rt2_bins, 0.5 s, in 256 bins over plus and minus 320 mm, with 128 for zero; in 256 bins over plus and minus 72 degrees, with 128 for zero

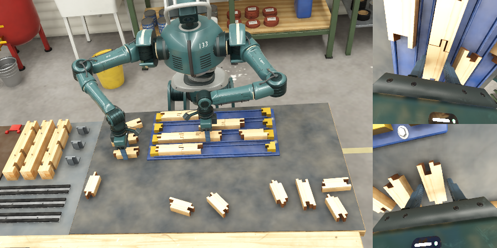R 464 -298 24, 0 0 -100, 100 8 0, 59. L 385 67 36, 0 -1 -100, -100 -2 0, 43. Base. Camera 1688 226 1332, -72 -14 -68, -8 99 -12

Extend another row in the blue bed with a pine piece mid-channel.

0 128 128 127 128 128 128 208 128 128 128 128 128 128 118 128 128 128
